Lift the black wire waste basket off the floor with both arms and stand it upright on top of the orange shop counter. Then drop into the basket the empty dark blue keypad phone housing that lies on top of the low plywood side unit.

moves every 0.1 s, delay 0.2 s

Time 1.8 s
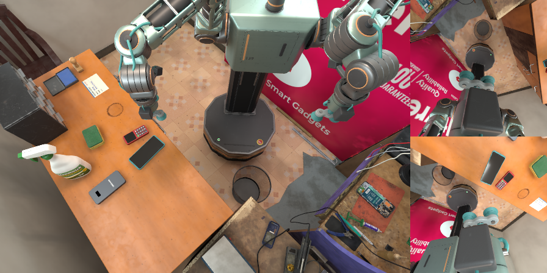C566 R458658335500600500400500506040e505588394 L583638323500600500400500508040e616587389

hold
R504504498501499499500 L501503500500500501500
R509511495502497498500 L502507500499499502500
R516520491503494498500 L504513500499498503500
R522528487505491497500 L505519500499498505500
R528534485506489495500 L506523499499498506500
R531539484506488493500 L507525499498498507500
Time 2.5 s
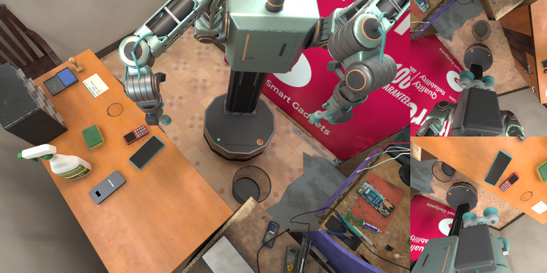C566 R463665333503600504400503500040e505590391 L584642323496600499400496506040e622587386

R533541487505488493500 L506525500498498508500
R534541490505489492500 L506525501498497508500
R536540492505489492500 L507526501498497507500
R537539493505489491500 L507526501498498507500
R537539495505490490500 L506527501498498508500
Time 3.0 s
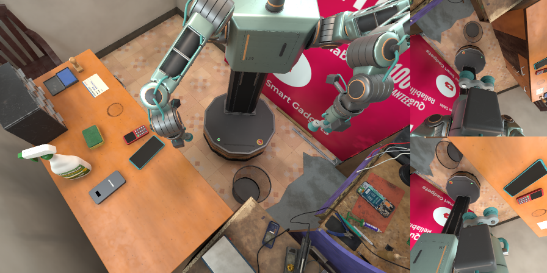C566 R481686326513598516403516480040e505600379 L587655323483598494401483502040e645595379

R537539498505490490500 L506527500498497508500e532524490
R538538500505491489500 L506527500498497508500
R540537501504491488500 L507527501498497508500
R541536502504492488500 L507528501498497508500
R541535504504493487500 L507529501498497508500
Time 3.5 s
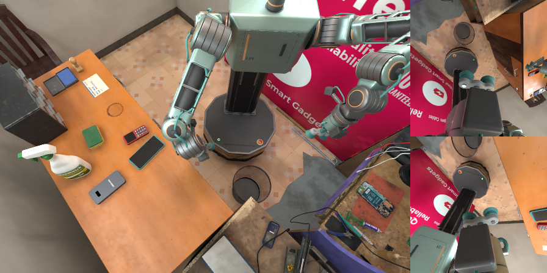C566 R501707324526592529414536465040e504612368 L591670323470595489405470498040e662606374

R542534505504493486500 L507530500498497508500
R543532506504493486500 L508531500498497508500
R544531507503495485500e500536485 L508532501498497509500
R545529508503496484500 L508533501498497510500
R546527509504497483500 L509535501497497510500
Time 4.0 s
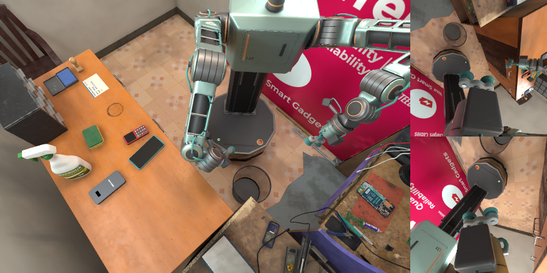C566 R524726326543581541431558457040e502629359 L595687323457589484411456494040e676619373

R547525509504498482500 L509536501497496510500
R546524509503499481500 L508537501497496510500
R544521508503500480500 L509538501497496510500e522538506
R542518507503502481500 L509538501497497511500
R539516506503504481500 L510538500497496511500
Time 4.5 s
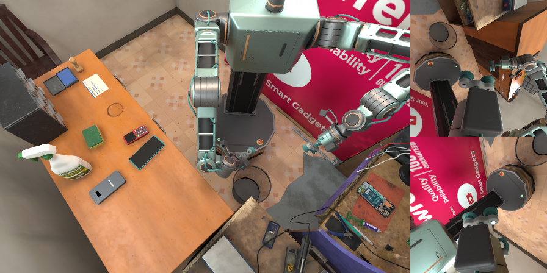C566 R549740331564560548456580459040e501651352 L599706323443578476421440491040e688636375

R536514505503506481500 L510538500497496511500
R532512504503507482500 L509538501497496511500
R527511501503509483500 L508538501497496510500
R523511500504510483500 L508538501497496510500
R518512498504511484500 L509538501497496511500
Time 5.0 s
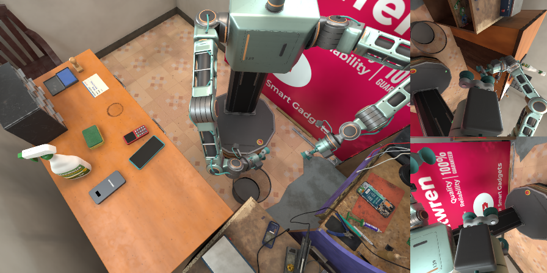C566 R569748333584532544482593467040e499677352 L604727323430564468435425490040e697655379

R514512496503512485500e492542515 L509538501497496511500
R509513495503514487500 L509537501497496511500
R504514494504515487500 L509537501497496511500
R498515492505515488500 L509537500497496510500e495533500
R494517491505516490500e493538522 L509537500497496510500e494535499
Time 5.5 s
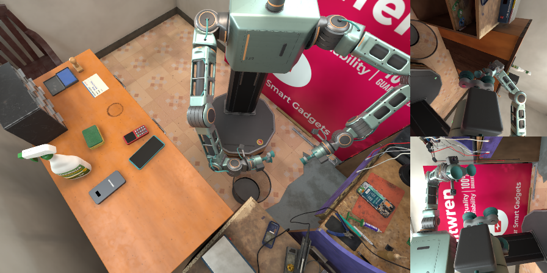C566 R576755331597505525502597474040e496700359 L609747323422548459452413490040e699671381

R490520490504517491500e491535524 L509537501497496510500e491536499
R486523490505517492500 L508536501497496510500e488537499
R481525491505517493500 L508536500497496510500e486539501
R477527491506518495500 L508536500497496510500
R474530492506518496500 L508535500498496510500
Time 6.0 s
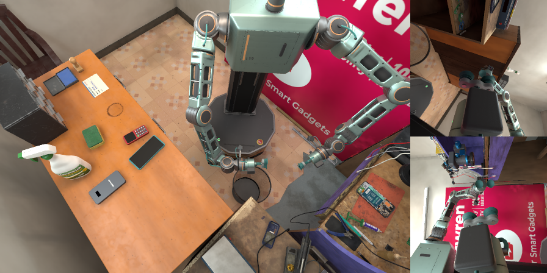C566 R571766326599487495512597481040e493721372 L614767323418531452470405492040e695690381

R471532493506518497500 L508534500498496510500
R468534496506518498500 L508535500497496510500
R466536498507518499500 L507534500497496510500
R464538502507518500500 L507533500497496509500
R463538505507518501500 L506531498497496509500
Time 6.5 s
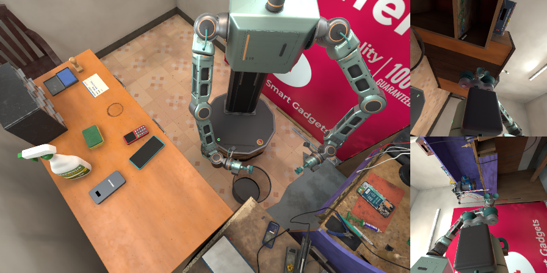C566 R554783323591484462512599488040e494737388 L618787323417513446488401495040e683714384

R465534507507515502500 L505527497497496508500
R469529508506513502500 L505524498498496506500e439543525
R474525507505511502500 L506522501500496505500e451526515
R481519506504508501500 L505517501500497505500e468513504
R488512504502505501500 L502510499e483505499
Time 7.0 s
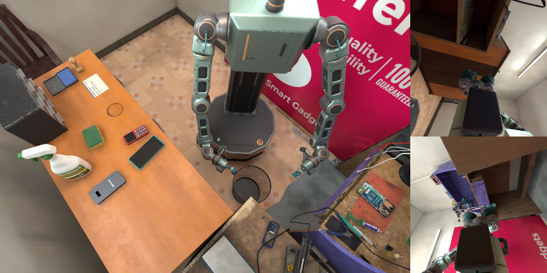C566 R536801327577493436507600497040e494745402 L622802323419499441502400500040e656741397

R494506501 L500504499500499502500
hold
hold
R501499500
hold
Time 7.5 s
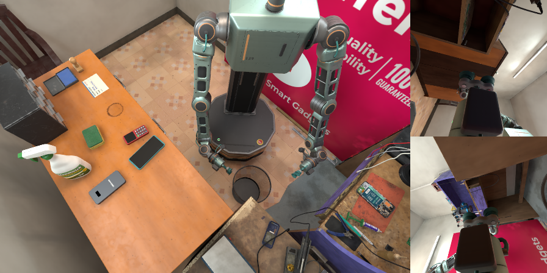C566 R531806328573495432506600499040e495747406 L623806324420495440507400500040e647745398

hold
hold
R500500500
R500502500 L501502500
R500506500e498506500 L501506500e500506500
R500511500e497512499 L500510500e502512500
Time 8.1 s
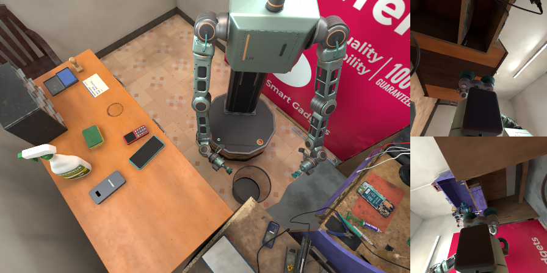C566 R531806328573495432506600499040e495747406 L623806324420495440506400500040e647745398

R500515500e498516499 L499515500e502516500
R500519500e501518500 L500519499e500518499
R500523500e504521500 L500523500e496520498
R500526500e506522500 L500525500e495521497
R500524500e504521500 L500524500e496521498
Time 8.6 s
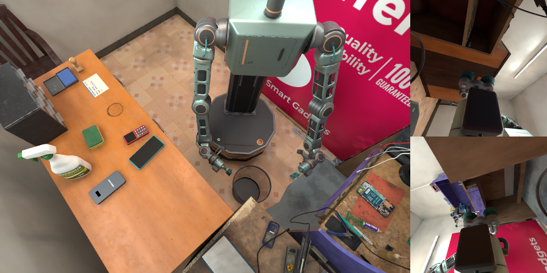C566 R531813329573495432506600499040e495753406 L623813324421495440506400500040e647751398

R500521500e501521500 L501522500e499520499
R500520499e500520499 L500520500e501520500
R500521499e501520499 L500520500e500520500
R500520500e500520500 L500520500e501520500
R500520500e500520500 L500520500e500520499
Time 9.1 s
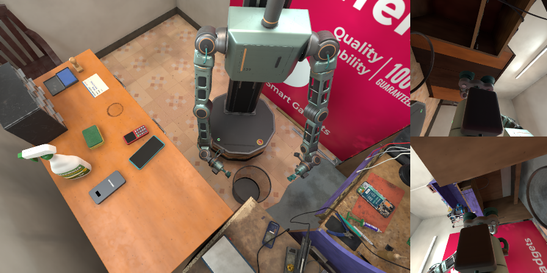C566 R531826328573495432506600499040e496764406 L623826324420495440507400500040e646762397

R500519500e500520500 L500520500e500520500
R500519500e499520500 L500519500e501520500
R500521500e500520500 L500521500e499520499
R500520500e501520500 L500521500e499520499
R500519500e500520500 L500519500e501520500
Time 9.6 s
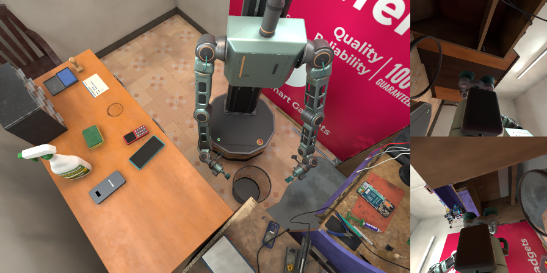C566 R531837328573495432506600499040e496775406 L623837324420495440506400500040e646773397

R500519500e499520500 L500518500e502520501
R500520500e500520500 L500520500e500520500
R500520500e500520500 L500520500e500520500
R500520500e500520500 L500520500e500520500
R500520500e500520500 L500520500e500520500
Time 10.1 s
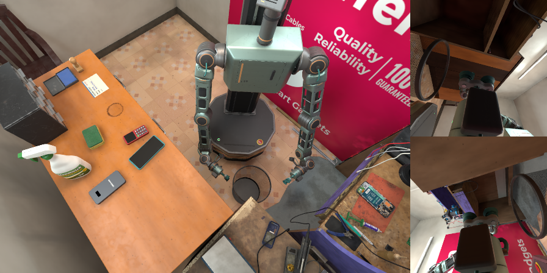C566 R531848328573495432506600499040e497786406 L623848324420495440506400500040e646784397

R500520500e500520500 L500520500e500520500
R500519500e499520500 L500519500e500520500
R500520500e500520500 L500520500e500520500
R500520500e500520500 L500520500e501520500
R500520500e501520500 L500520500e500520500
